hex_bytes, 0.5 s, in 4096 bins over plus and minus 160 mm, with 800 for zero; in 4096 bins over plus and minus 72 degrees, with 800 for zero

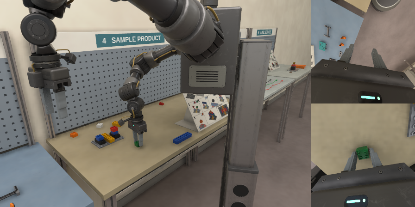R -108 554 989, 0 100 0, -62 0 78, 38. L -275 195 526, 0 100 0, 83 0 -56, 54. Base. Camera 575, -1 32 95, 100 3 0

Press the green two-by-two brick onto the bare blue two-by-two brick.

7FC7F97928007FC800FFB800800800800800800836800800800
